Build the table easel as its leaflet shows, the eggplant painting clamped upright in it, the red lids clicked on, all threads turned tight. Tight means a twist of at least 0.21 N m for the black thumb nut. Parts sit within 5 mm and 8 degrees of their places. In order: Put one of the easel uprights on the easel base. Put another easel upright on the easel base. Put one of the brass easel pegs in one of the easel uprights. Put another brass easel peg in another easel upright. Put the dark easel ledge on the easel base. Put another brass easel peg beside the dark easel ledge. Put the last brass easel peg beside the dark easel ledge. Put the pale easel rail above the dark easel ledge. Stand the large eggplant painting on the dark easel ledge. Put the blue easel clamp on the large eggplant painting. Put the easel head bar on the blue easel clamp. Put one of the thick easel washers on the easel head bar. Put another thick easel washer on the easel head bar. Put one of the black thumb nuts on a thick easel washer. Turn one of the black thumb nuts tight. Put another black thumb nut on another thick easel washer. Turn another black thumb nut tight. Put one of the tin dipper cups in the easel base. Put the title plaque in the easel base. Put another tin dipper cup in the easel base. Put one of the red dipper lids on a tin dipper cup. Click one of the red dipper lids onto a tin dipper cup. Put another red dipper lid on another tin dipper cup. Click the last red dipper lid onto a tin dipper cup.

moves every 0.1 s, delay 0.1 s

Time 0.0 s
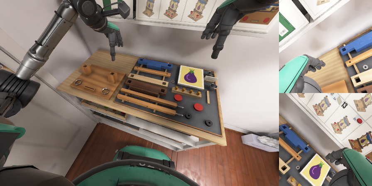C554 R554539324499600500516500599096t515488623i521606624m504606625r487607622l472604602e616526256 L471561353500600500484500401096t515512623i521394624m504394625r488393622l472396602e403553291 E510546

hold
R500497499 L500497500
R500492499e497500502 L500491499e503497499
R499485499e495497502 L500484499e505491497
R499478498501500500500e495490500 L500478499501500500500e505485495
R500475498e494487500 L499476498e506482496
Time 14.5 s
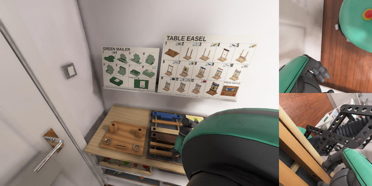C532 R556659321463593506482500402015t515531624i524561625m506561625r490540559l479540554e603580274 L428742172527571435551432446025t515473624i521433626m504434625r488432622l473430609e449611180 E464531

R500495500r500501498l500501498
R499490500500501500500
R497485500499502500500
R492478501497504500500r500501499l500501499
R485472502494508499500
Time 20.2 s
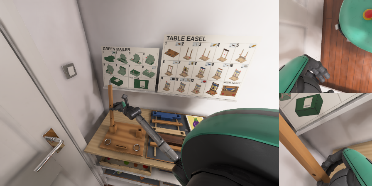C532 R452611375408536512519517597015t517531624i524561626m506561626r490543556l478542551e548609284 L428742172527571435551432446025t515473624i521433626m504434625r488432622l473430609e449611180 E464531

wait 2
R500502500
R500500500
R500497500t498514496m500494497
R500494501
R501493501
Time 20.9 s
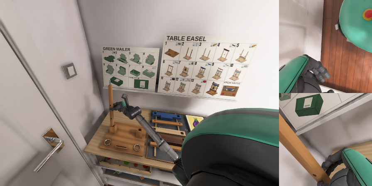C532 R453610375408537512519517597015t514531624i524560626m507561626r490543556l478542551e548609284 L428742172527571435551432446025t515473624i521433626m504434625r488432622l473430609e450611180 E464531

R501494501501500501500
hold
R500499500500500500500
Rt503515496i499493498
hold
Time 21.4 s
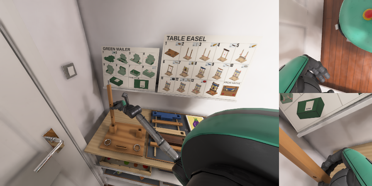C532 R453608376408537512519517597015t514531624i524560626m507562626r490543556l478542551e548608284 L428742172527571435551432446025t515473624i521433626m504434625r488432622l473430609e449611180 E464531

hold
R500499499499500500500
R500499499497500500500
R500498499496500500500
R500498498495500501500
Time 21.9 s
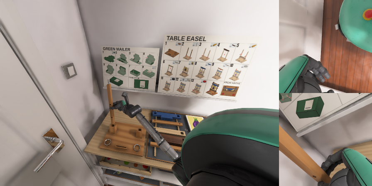C532 R453608375408537511519520596015t515531624i524560626m507562626r490543556l478542551e547608284 L428742172527571435551432446025t515473624i521433626m504434625r488432622l473430609e449611180 E464531

R500499498495500501500
R500499499496500500500
hold
hold
hold
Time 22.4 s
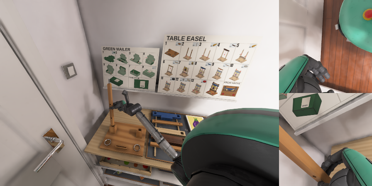C532 R453608375407537508519526595015t515531624i524560626m507562626r490543556l478542551e547608285 L428742172527571435551432446025t515473624i521433626m504434625r488432622l473430609e449611180 E464531

R500500501
R500502501
R500504501
R500506501
R500507501
R500506500t503515496i498492497
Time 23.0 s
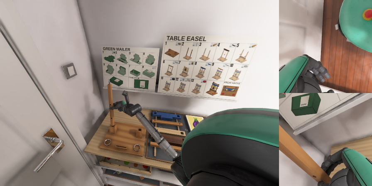C532 R453610375407537509519526595015t515531624i524560626m507562626r490543556l478542551e547608285 L428742172527571435551432446025t515473624i521433626m504434625r488432622l473430609e449611180 E464531

R500504499
R500503499
hold
hold
R500500500
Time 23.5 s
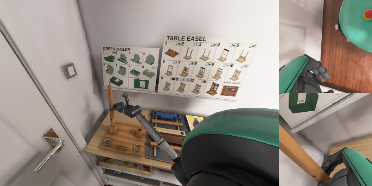C532 R453612375407537509519526595015t515531625i524560626m507561625r490543556l478542551e547608284 L428742172527571435551432446025t515473624i521433626m504434625r488432622l473430609e449611180 E464531

hold
R500500499
R500502498501499501500
R500506497502498501500
R501512496502498501500
R500517494502498501500e508501496
R500519494e506501496
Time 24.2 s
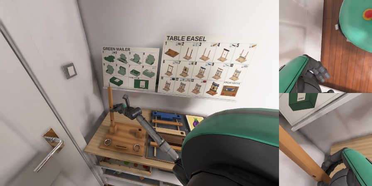C532 R453616374407536507516524596015t515531625i524560626m507561625r490543556l478542551e549609283 L428742172527571435551432446025t515473624i521433626m504434625r488432622l473430609e449611180 E464531

R500519496e503501495
R499513497
R499506498
R500503499
R500501500500500500500
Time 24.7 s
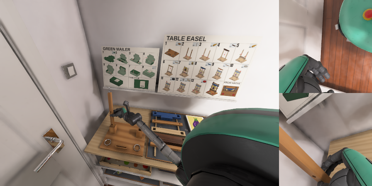C532 R452623372407535507516523596015t515531625i524560626m507561625r490543556l478542551e550609281 L428742172527571435551432446025t515473624i521433626m504434625r488432622l473430609e449611180 E464531

R500501500
hold
Rt502511497i499494498m499495498
Rt501504499i500498499m500498499
Rt500499500i500501500m500501500
Rt500499500i500501500m500501500
Rt500498500i500502500m500502500
Rt500498500i500502500m500502500
Rt500495500i500506500m500505500r500499501l500499501
Rt499494500i499508500m500508500r500499502l500499504
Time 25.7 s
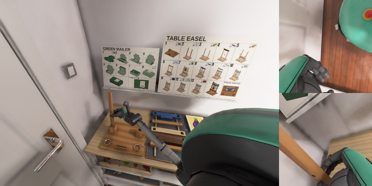C532 R452623372407535507516523596022t516527625i524564626m507564625r490543556l478541551e550609281 L428742172527571435551432446025t515473624i521433626m504434625r488432622l473430609e449611180 E464531

Rr500500505l500499503
Rr500499504l501499505
Ri500501500r500499507l501499504
Rl501499504
Rr500499504
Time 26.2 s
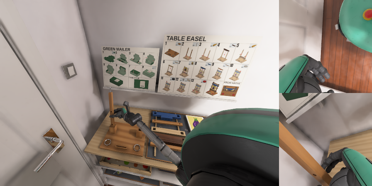C532 R452623372407535507516523596035t515522625i523571626m507572625r490541563l478539558e550609281 L428742172527571435551432446025t515473624i521433626m504434625r488432622l473430609e449611180 E464531

hold
hold
R503499500t500501500i500499500m499499500
R506498499
R511496499
R516494499501499499500m500499500
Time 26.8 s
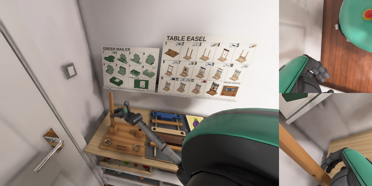C532 R454623372407535507516523596033t515523625i523570626m506571625r490540566l479539559e552609281 L428742172527571435551432446025t515473624i521433626m504434625r488432622l473430609e449611180 E464531

R519492499503497498500
R520493499505494496500
R516494500508489492500
R511495500512484489500
R506497499515480486500
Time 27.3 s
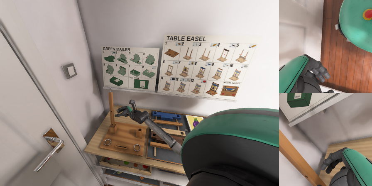C532 R463619371410543500505512599033t515523625i523570626m506570625r490540566l479539559e568602289 L428742172527571435551432446025t515473624i521433626m504434625r488432622l473430609e449611180 E464531

R502498499517478485500
R501499498519476484500
R501500497519475484500
R502500496519475485500
R503499495519475486500
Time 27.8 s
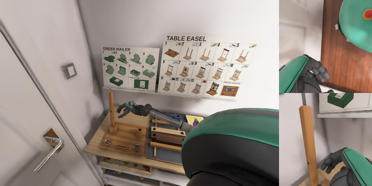C532 R465620369430570484463483591033t515523625i523570626m506570625r490540566l479539559e578582308 L428742172527571435551432446025t515473624i521433626m504434625r488432622l473430609e449611180 E464531

R503500494519474486500
R502500493519474486500
R502501492519473487500
R503502491519473488500
R504502491519473488500
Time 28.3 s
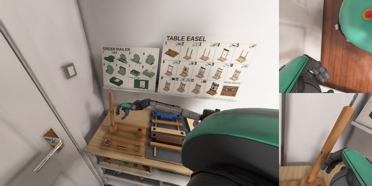C532 R468621366458590486420471553033t515523625i523570626m506570625r490540566l479539559e577575315 L428742172527571435551432446025t515473624i521433626m504434625r488432622l473430609e449611180 E464531

R506502491519472488500
R507503491518472489500
R508504491518472489500
R510505491518472489500
R512505492518472489500
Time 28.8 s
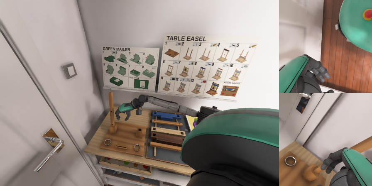C532 R472623361481598505402481497033t515523625i523570626m506570625r490540566l479539559e575573317 L428742172527571435551432446025t515473624i521433626m504434625r488432622l473430609e449611180 E464531

R514506493517471489500
R515507494516471490500
R517508495516471490500
R520509496517472490500
R522509498516472490500
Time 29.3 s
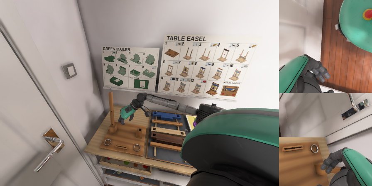C532 R481627359490595530417509444033t515523625i523570626m506570625r490540566l479539559e576570318 L428742172527571435551432446025t515473624i521433626m504434625r488432622l473430609e449611180 E464531

R523509499515473490500
R520508499513477491500
R517507500510481493500
R512505500507487495500
R508503501504493497500
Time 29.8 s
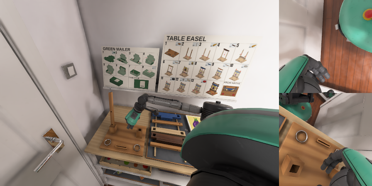C532 R491631359487587548451537421033t515523625i523570626m506570625r490540566l479539559e579568318 L428742172527571435551432446025t515473624i521433626m504434625r488432622l473430609e449611180 E464531

R503502500501497499500
hold
R500500500500500500500
hold
hold
R499499499e499508497
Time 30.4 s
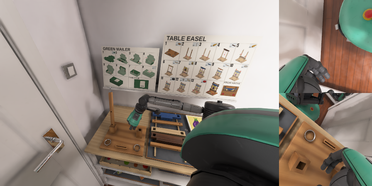C532 R493632359487586550455539420033t515523625i523570626m506570625r490540566l479539559e579567318 L428742172527571435551432446025t515473624i521433626m504434625r488432622l473430609e449611180 E464531

Re497517493
Re496522490
Re494524488
Re492525487
Re490526486
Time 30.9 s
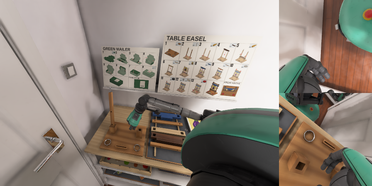C532 R492632359486586549455539420033t515523625i523570626m506570625r490540566l479539559e577579312 L428742172527571435551432446025t515473624i521433626m504434625r488432622l473430609e449611180 E464531

Re488527485
Re486526485
Re489517490
hold
hold
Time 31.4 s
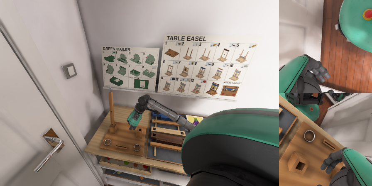C532 R493632359486586549455539420033t515523625i523570626m506570625r490540566l479539559e572589306 L428742172527571435551432446025t515473624i521433626m504434625r488432622l473430609e450611180 E464531

R505499499
R511498497498499500500
R521498494496498501500
R532498491495498502500
R543498487493498503500
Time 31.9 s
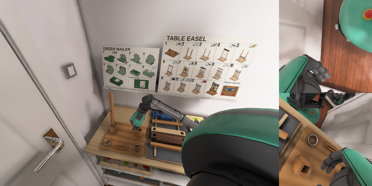C532 R502631356484588545456535417033t515523625i523570626m506570625r490540566l479539559e580586304 L428742172527571435551432446025t515473624i521433626m504434625r488432622l473430609e450611180 E464531

R551498484492497503500e537485479
R556499482492496503500e536485474
R558501481492496502500e532487472
R558503481492495501500e526490471
R557505481492495501500
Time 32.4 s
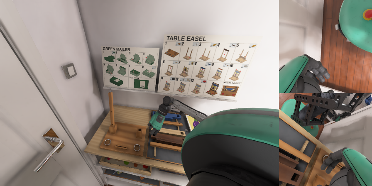C532 R531631346476592531461520410033t515523625i523570626m506570625r490540566l479539559e598579289 L428742172527571435551432446025t515473624i521433626m504434625r488432622l473430609e449611180 E464531

R557507480493494502500
R558510480493494502500
R558512480493493501500
R556514480493492502500
R552516481494492503500
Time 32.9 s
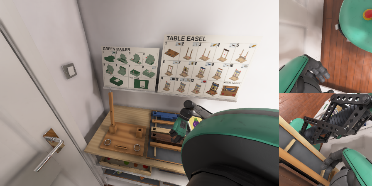C532 R561637335469593517472508404033t515523625i523570626m506570625r490540566l479539559e605577275 L428742172527571435551433446025t515473624i521433626m504434625r488432622l473430609e449611180 E464531

R546518483495492503500
R536518487496493502500
R525515490497495501500
R514512494498497500500e502496503
R507508497e503494504
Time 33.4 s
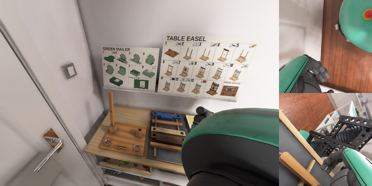C532 R578645329463593508482501402033t515523625i523570626m506570625r490540566l479539559e606575273 L428742172527571435551432446025t515473624i521433626m504434625r488432622l473430609e449611180 E464531

Re502496503
R500501500
hold
R500500500
R500501500
R501505500499503500500
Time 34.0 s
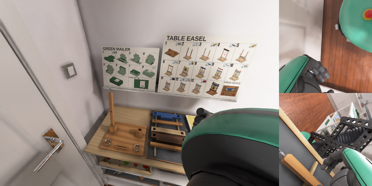C532 R579646329464593508482501402033t515523625i523570626m506570625r490540566l479539559e607574274 L428742172527571435551432446025t515473624i521433626m504434625r488432622l473430609e450611180 E464531

R502511501499505501500
R502518501500507501500
R502522500500507500500
R501521499500505500500
R500516497
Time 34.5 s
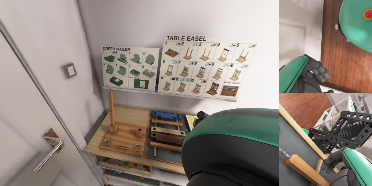C532 R580654329464593510472500404033t515523625i523570626m506570625r490540566l479539559e605577274 L428742172527571435551432446025t515473624i521433626m504434625r488432622l473430609e450611180 E464531

R499509494
R498504490
R498502488
R497500487
R497500487
